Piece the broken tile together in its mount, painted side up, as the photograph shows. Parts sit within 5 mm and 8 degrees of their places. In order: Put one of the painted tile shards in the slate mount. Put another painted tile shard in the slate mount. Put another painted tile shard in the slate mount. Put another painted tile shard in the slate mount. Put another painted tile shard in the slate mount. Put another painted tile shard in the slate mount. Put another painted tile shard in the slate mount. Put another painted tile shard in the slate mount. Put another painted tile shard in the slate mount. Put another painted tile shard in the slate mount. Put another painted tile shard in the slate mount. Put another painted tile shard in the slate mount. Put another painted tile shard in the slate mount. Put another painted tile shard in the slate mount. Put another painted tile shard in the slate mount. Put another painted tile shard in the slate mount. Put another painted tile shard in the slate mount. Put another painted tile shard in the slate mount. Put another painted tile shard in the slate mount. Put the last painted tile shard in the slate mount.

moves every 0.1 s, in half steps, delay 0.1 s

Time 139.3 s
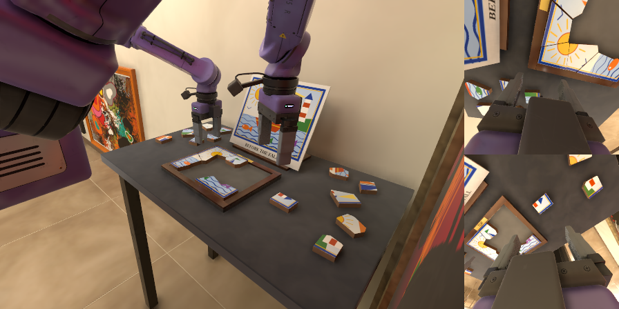C526 R519561375500600500527500404094e506462304 L474585456500600500425500434073e395497452

L419498645500590500500e422536542
L424502632500582500500
L433508614503572501500
L449510587503556501500
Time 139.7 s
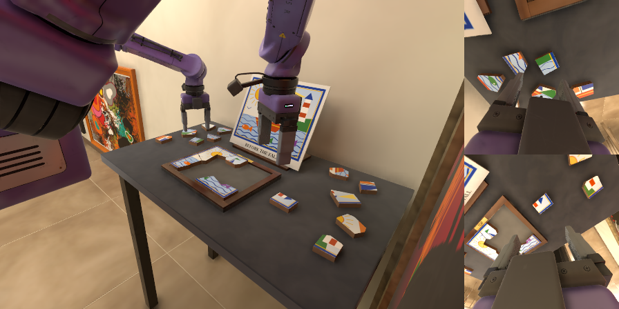C526 R519561375500600500527500404094e506462304 L461585479500600499403500477073e384502458

L464512560503540501500
L479510536500524500500
L488508521500514500500
hold
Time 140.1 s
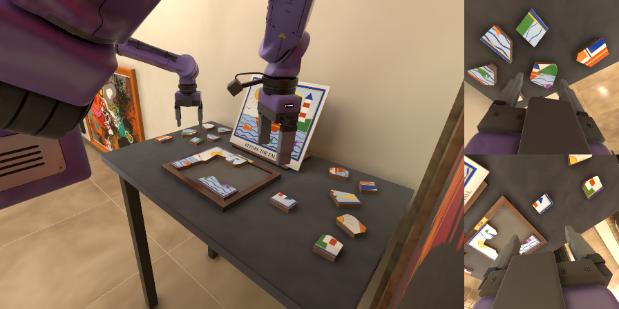C526 R519561375500600500527500404094e506462304 L455586489500600500400500499073e381505459

L497504503
hold
hold
hold
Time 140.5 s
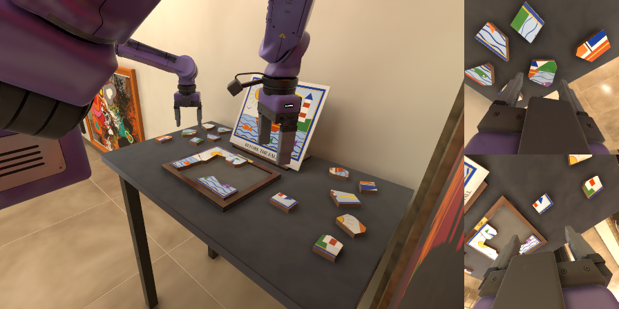C526 R519561375500600500527500404094e506462305 L454587489500600500400500501073e381505459

hold
R502502499
R509510496499496503500
R521520493498488505500e507508510
R534534489500482509500e509510516
R547544483501474511500e509512524
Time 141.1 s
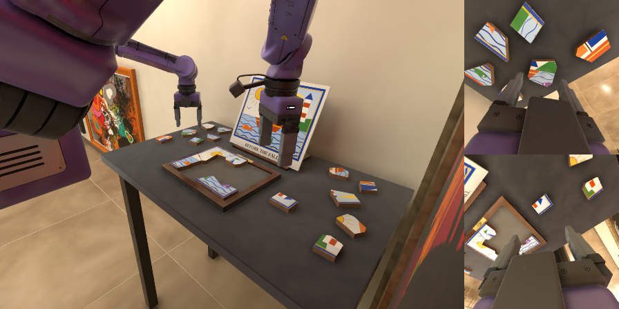C526 R521563374498600500531500405094e507463306 L454587489500600500400500501073e381505459

R562554476502470510500e512516527
R574560470503464507500e514520531
R587564465504460505500e516524535
R595566457505458502500e516526535
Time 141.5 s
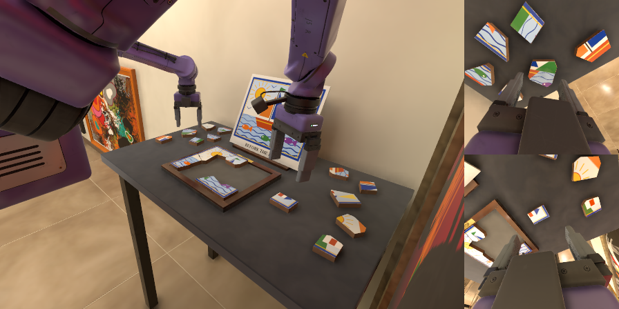C526 R531572371492600500546503411094e509466310 L454587489500600500400500501073e381505459

R601562452505456498500e516528535
R604556448504456494500e515528533
R599548448502456490500e511526530
R591538450501460488500e510522526
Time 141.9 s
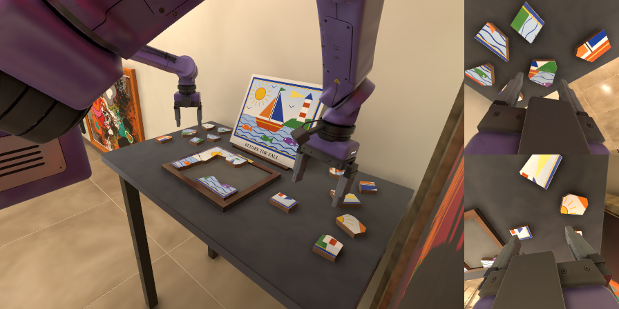C526 R548582363492600500566505425094e512471316 L454587489500600500400500501073e381505459

R577530456500466487500e506518523
R561520465501474488500e506514517
R540512477500482491500e503508512
hold
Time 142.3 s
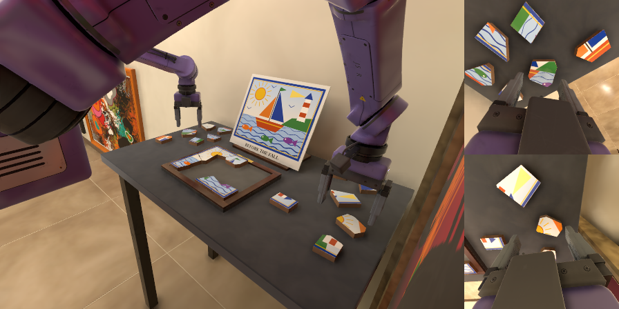C526 R560587356498600500579501439094e513474318 L454587489500600500400500501073e381505459

hold
R502500499
hold
hold
R499500498
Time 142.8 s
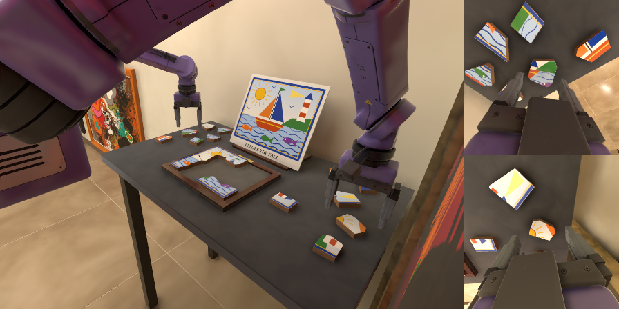C526 R562587355500600500581500441094e513474319 L454587489500600500400500501073e381505459

R498500496 L498498496 B502500500
R495500494 L495498494 B504500500
R491500491 L491500491 B506500500
R487500486 L488502488 B508500500
R484500483 L484500483 B510500500
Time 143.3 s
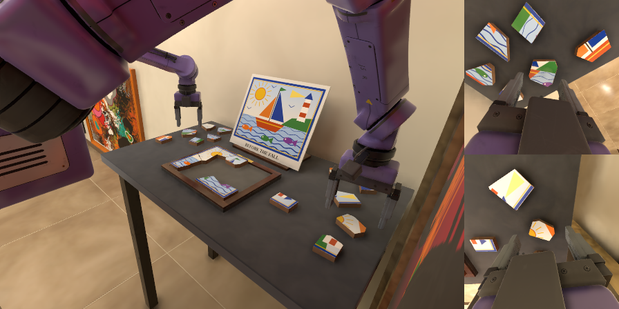C526 R562587356500600500581500441094e514473320 L455587490500600500400500501073e381504461

R480500480 L480500480e472496506 B511500500
R479500479 L478500477 B512500500
R475500474 L476500476 B514500500
R474498472 L474500472 B515500500
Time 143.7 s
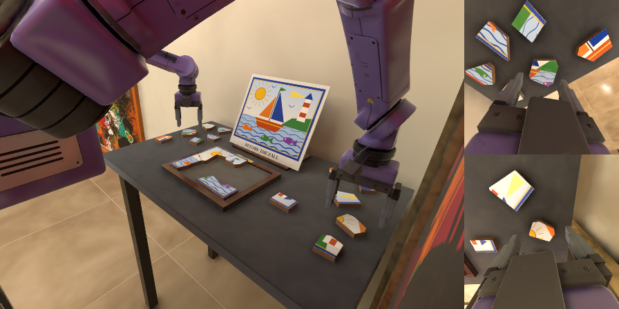C526 R562587356500600500581500441094e516471321 L455587490500600500400500501073e380503466

R473500470 L474500472 B516500500
R473500470 L471500471 B516500500
R471500469 L471498469 B517500500
R471500469 L470500468 B517500500
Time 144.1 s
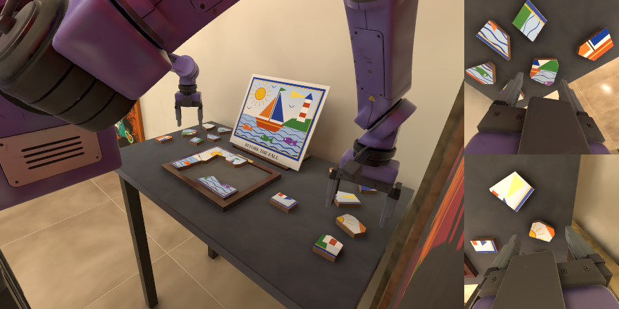C526 R563587356500600500581500441094e519468324 L455587490500600500400500501073e379501471

R471500469 L472500469 B516500500
R473500470 L473502470e469500503 B515500500
R474498472 L474500472 B514500500
R475498474 L475498474 B513500500
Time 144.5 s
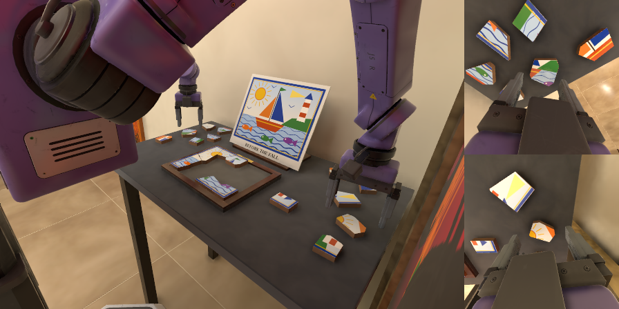C526 R563587356500600500581500441094e522465326 L455587490500600500400500501073e379500477

R478500477 L478500477 B512500500
R480500480 L480500480 B511500500
R484500483 L485500482 B509500500
R487500486 L487500486 B506500500
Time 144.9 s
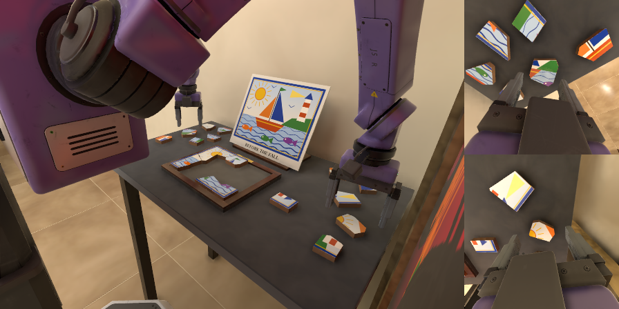C526 R562587356500600500581500441094e524463328 L455587490500600500400500501073e378500480

R491500489 L491500489 B504500500
L492498493
hold
R499500498
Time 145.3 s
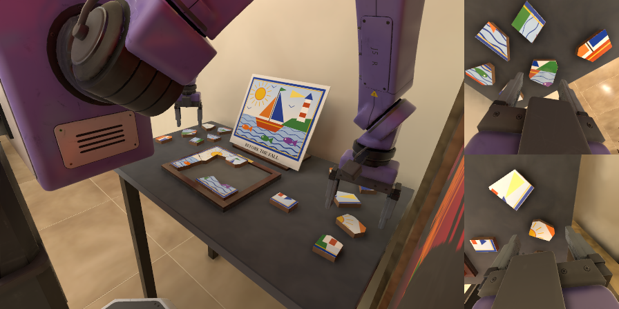C526 R562587356500600500581500441094e524462328 L455587489500600500400500501073e378499481

hold
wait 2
L500506500
L499512498
L499522498
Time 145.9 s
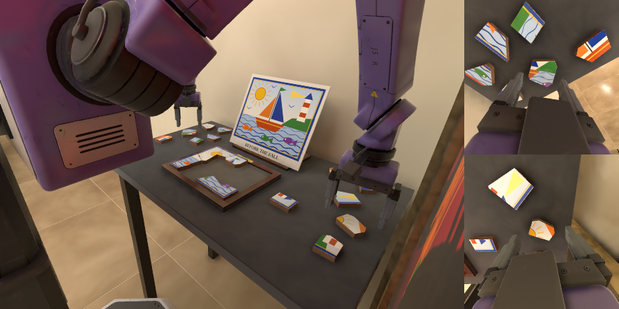C526 R562587355500600500581500441094e524462328 L454588489500600500400500501073e378499481

L499528498
L501528497
L502524499
L500516500
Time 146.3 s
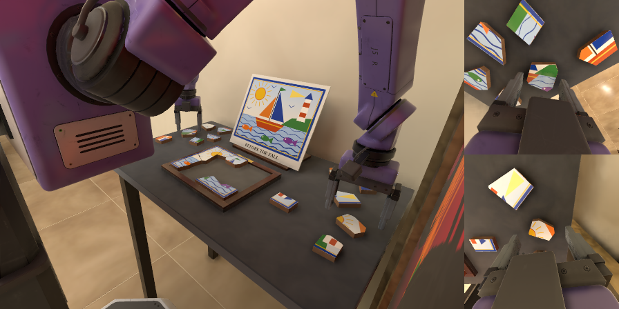C526 R562587355500600500581500441094e524462328 L454592489500600500400500501073e379501481

L500510500500500500479
hold
hold
hold
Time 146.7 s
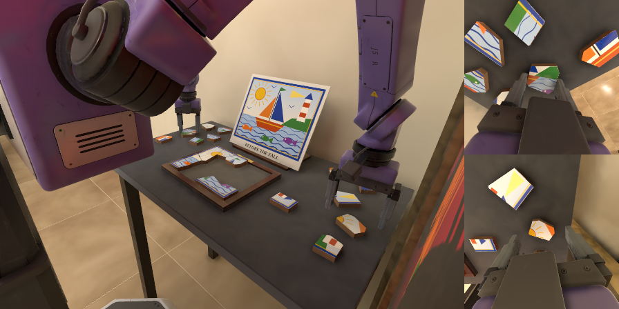C526 R562587355500600500581500441094e524462328 L454593489500600500400500501058e380501481

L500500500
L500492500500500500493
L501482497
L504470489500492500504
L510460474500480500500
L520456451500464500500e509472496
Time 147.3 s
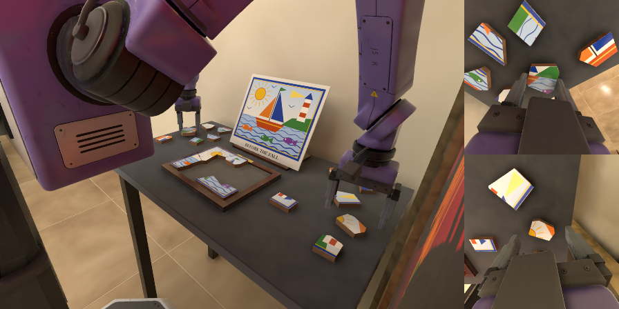C526 R562587355500600500581500441094e524462328 L455589488500600500400500497058e379499481

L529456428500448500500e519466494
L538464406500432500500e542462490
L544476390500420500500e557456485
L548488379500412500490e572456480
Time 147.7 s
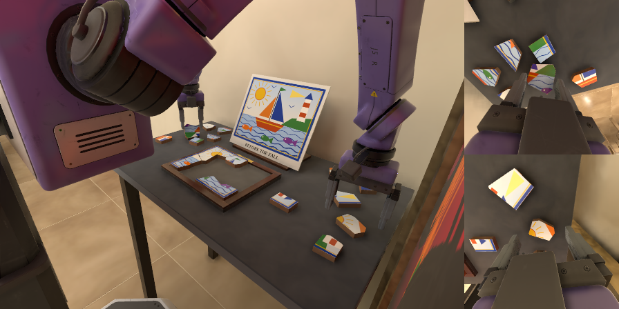C526 R562587355500600500581500441094e524462328 L461583474500600500407500464059e385493479

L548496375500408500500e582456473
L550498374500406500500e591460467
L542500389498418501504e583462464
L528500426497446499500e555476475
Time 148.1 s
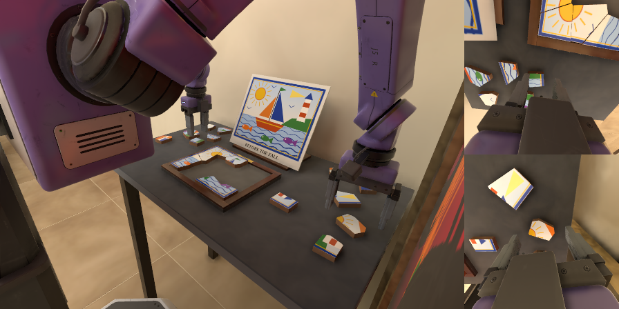C526 R562587355500600500581500441094e524462328 L469583454500600501436500423050e399486474

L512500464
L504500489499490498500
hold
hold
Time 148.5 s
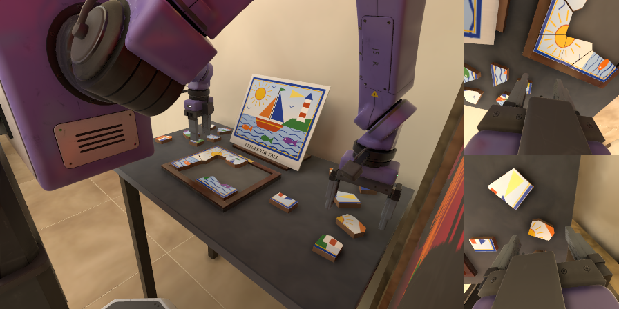C526 R562587355500600500581500441094e524462328 L470583450500600500446500416053e402485473

hold
L499500503500502500540
L493498514500506500540
L488498532500514500524
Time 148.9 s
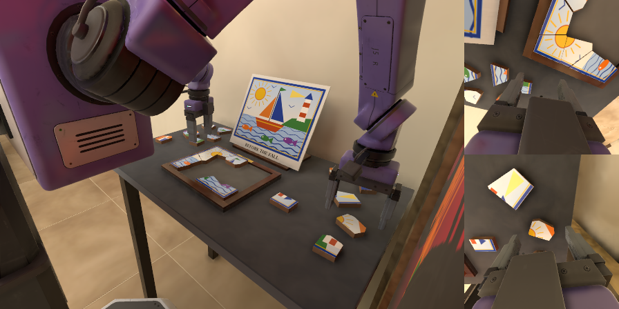C526 R562587355500600500581500441094e524462328 L470583450500600500446500416093e402485473

L476496559500526500500
L468496585500536500500
L457494612500548500500e423530529
L451492628500556500500e414536528
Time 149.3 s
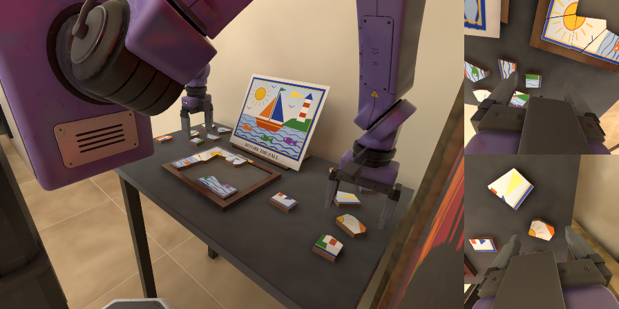C526 R562587355500600500581500441094e524462328 L466582462500600500431500427094e393487476

L450492626500556500500e418534522
L455494613500550500500e434528515
L465494586501538502500e453520508
L476494564503528501500
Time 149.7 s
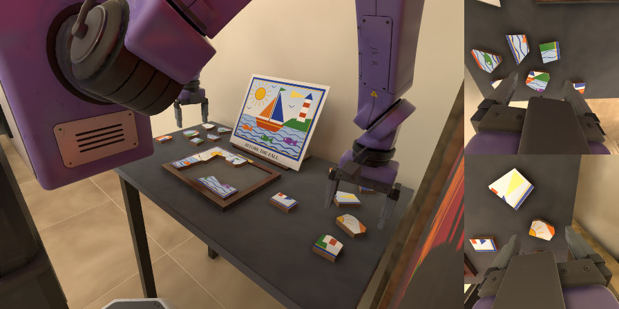C526 R562587355500600500581500441094e524462328 L458581481501600499413500450094e381492479

L486496537503518501500
L492498521
L495500509500504500500
hold
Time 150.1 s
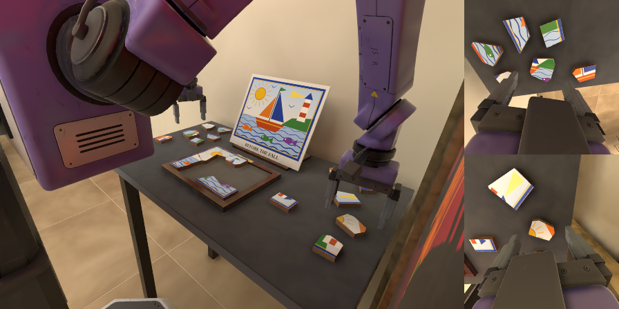C526 R562587355500600500581500441094e524462328 L456580486500600500410500457094e379493480

hold
hold
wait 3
L502514499500500500481
L502526499
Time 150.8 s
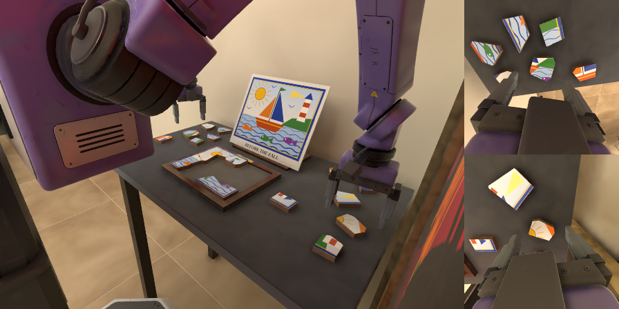C526 R562587355500600500581500441094e524462328 L456581486500600500410500457079e379493480

L502538499
L503536501
L500530500
L500520500
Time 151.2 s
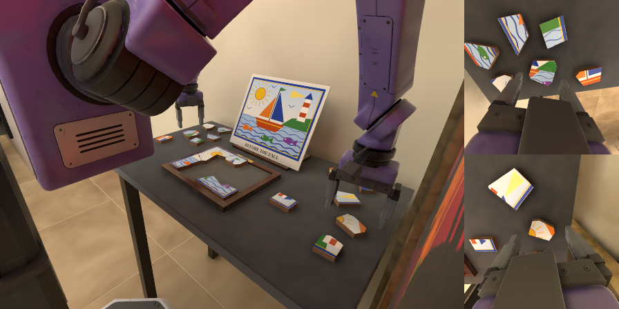C526 R562587355500600500581500441094e524462328 L457587486500600500410500457075e381496480

L500518500
L500520500
L500522500
L500522500
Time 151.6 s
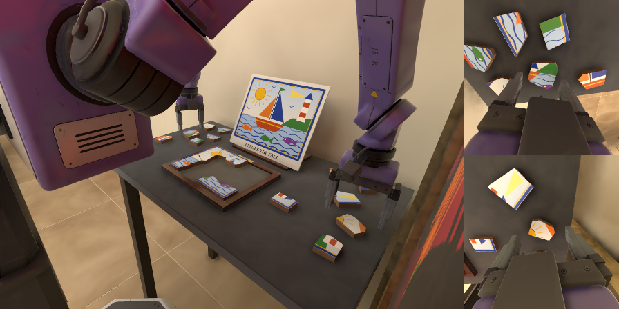C526 R562587355500600500581500441094e524462328 L457590486500600500410500457075e382497480

L500520500
L500518500
L500512500
L500508500500500500478
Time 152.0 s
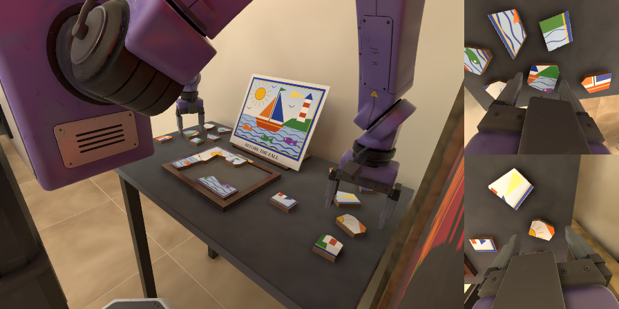C526 R562587355500600500581500441094e524462328 L457593486500600500410500457075e383498480

hold
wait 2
L499500498
L499492498500500500493
L501480497e491494500
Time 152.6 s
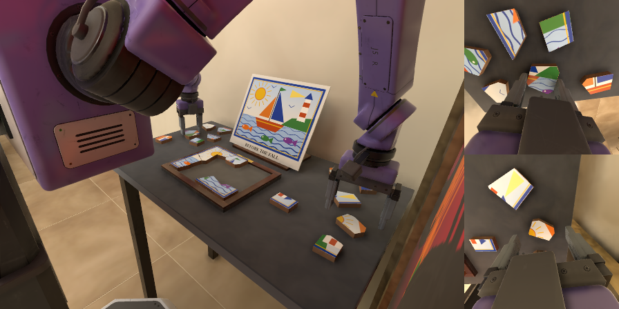C526 R562587355500600500581500441094e524462328 L457593486500600500410500457058e383498480

L505468487500492500500e495486498
L512460468500480500504e503480497
L523456439500462500500e518466492
L534456412500446500500e538458487
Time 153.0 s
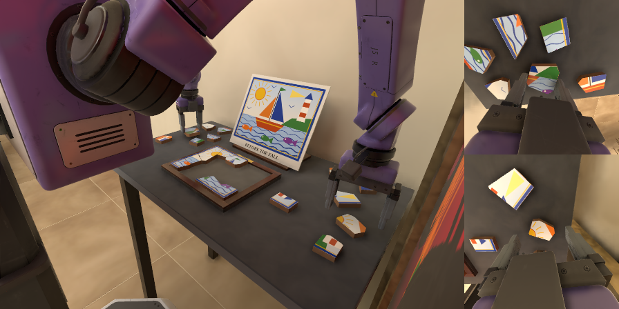C526 R562587355500600500581500441094e524462328 L458588483500600500413500452058e383495480

L545466383500430500500e559448480
L553476361500416500500e583448471
L558488348500408500500e601448461
L561494345500404500500e613452449
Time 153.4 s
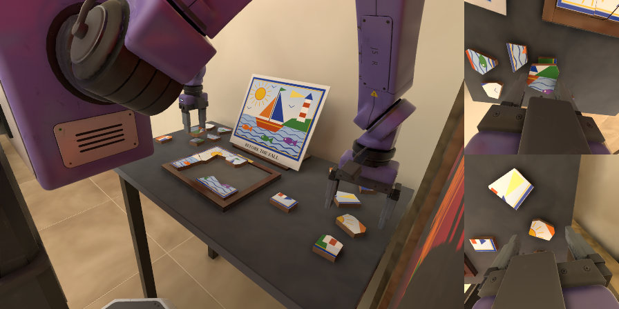C526 R562587355500600500581500441094e524462328 L465583464500600501438501421058e395487476

L560498343498404501500
L560500343497402499500
L559500341499402498500e616460407
L559500341499402498500e611464397
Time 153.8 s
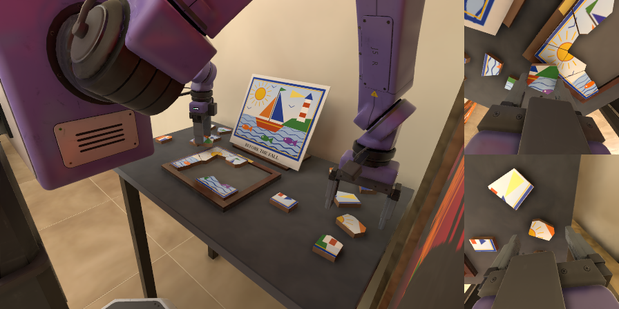C526 R562587355500600500581500441094e524462328 L475583439499600500488500401058e415479464

L559498341499402498500e605472384
L559500345499404498500e596478377
L554504359499414498500
L547508377499426498500
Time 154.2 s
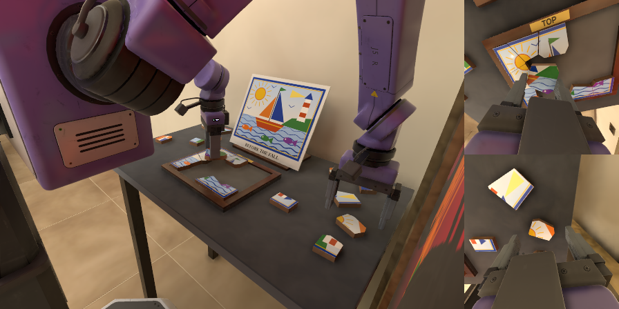C526 R562587355500600500581500441094e524462328 L485583414499600501541501409058e431475444

L536510406499442498500e546512428
L527512435499458498500e531522462
L517512461497474499500e519526489
L510510478497486499500e511520499
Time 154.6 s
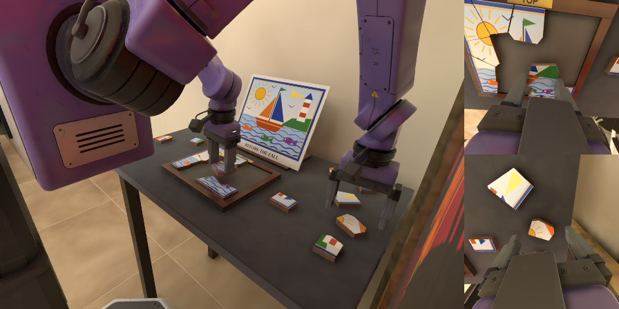C526 R562587355500600500581500441094e524462328 L491585399500600501568501427058e438477435

Le506514504
hold
hold
L500500500
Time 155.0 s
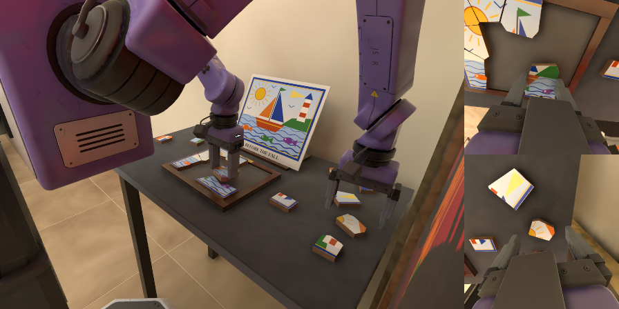C526 R562587355500600500581500441094e524462328 L492586397500600500571500429058e439479436

hold
hold
R500504500500500500481 L501502502
R498508501 L501504502e502510508
R498512501 L501508502e503518512
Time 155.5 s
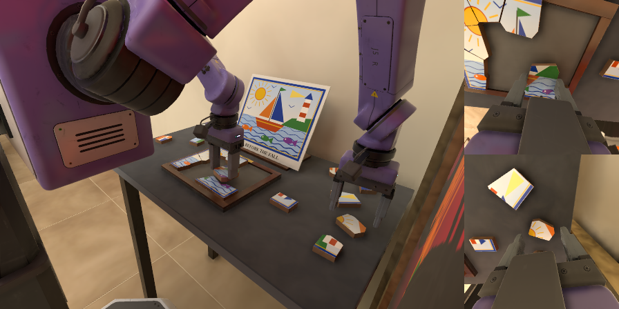C526 R562588355500600500581500441075e524462328 L492586397500600500571500429058e439479436

R498514501 L500512500e504522514
R498518501 L499512498e503516507
R500518500 L498508496e503510503
R500518500 L498504496e502504499
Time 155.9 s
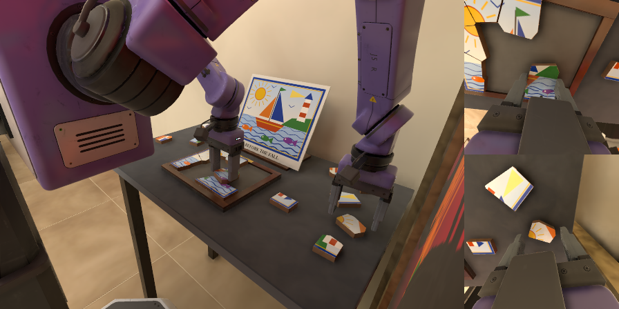C526 R562590355500600500581500441075e526464329 L492588397500600500571500429058e439482437

R500516500 L498504496e502502499
R500512500 L499506498e502504499
R498510501 L497508499e504506498
L498508501
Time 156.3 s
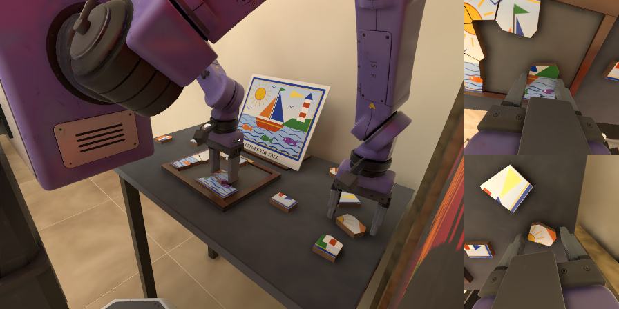C526 R562593355500600500581500441075e527466330 L492589396500600500571500429058e440483437

R500504500500500500479 L500506500502500499510
R500502500 L500502500502500499508
hold
hold
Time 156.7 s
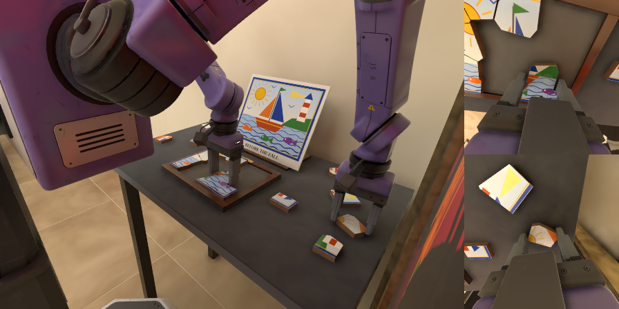C526 R562593355500600500581500441058e527466330 L492590396500600501571500429066e440483437

R500500500
R500492500500500500494 L500494500
R498482501 L498486501
R496468502 L496480506500510500500
R494460505500502500500 L492478517500522500500
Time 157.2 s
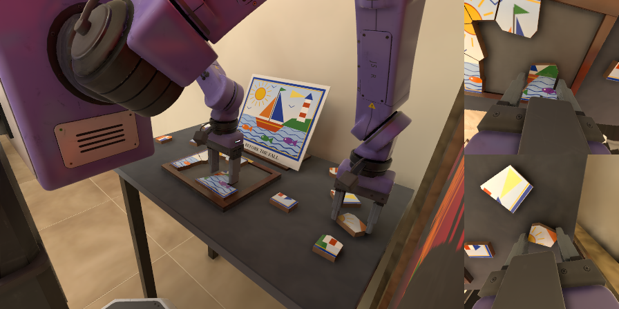C526 R562591356500600500581500441058e526464330 L492588396500600501570500429066e439482437

R490456511500504500500 L484480533498540501500
R485456516498506501500 L479482549498558501491e468504561
R480466523498508501500 L472486563500576500500e460514576
R476476524500508500500 L468490574500590500500e452520583
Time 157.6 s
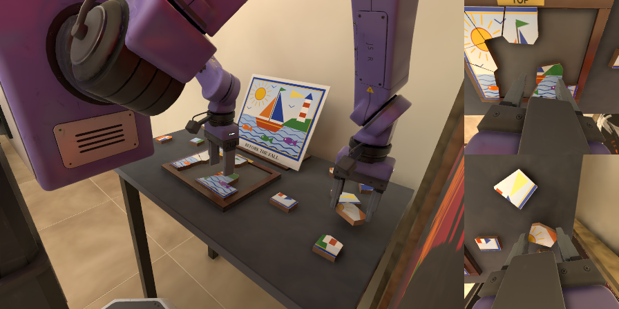C526 R560584358500600500579500439058e522460330 L489585403500600500547500412057e435482445

R475488527500510500500 L466494579500598500500e446526584
R474494525500510500500 L465498582501602502500e443530581
R475498527500510500500 L465500582501604502500e440532576
R473500528500510500500 L465500582501604502500e436532571
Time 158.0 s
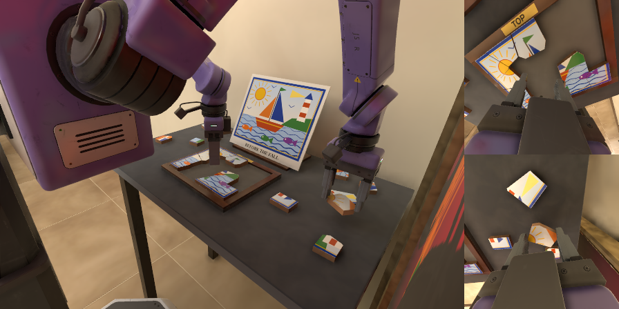C526 R556583362500600500576500435058e519458333 L483584416500600500492500400057e425486459

R473500528500510500500 L463502583500604500500e433532566
R473500528500510500500 L464500585502604499500e428536564
R473500528500510500500 L464500585502606499500
R472500526501510502500 L463500583501606502500
